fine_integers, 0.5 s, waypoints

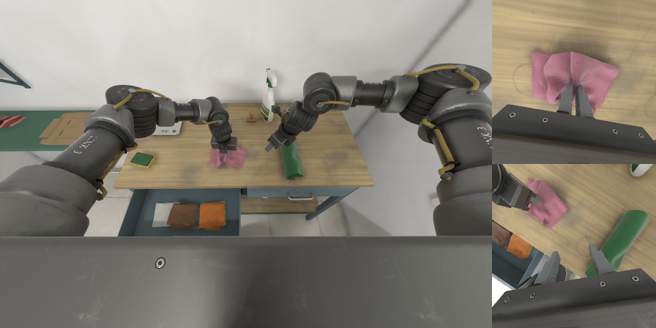R 535 -112 1036, 24 24 -94, 71 -70 0, 55. L 591 93 902, 16 -2 -99, -12 -99 0, 8. Base. Head 0 59. Camera 118 0 1573, 52 0 -86, 0 -100 0
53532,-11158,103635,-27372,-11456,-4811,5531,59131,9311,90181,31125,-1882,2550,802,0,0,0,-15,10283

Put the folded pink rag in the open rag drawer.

53572,-11154,103570,-27371,-11456,-4810,5531,59167,9466,88361,31093,-1957,2629,2301,-28,0,3,6,10237
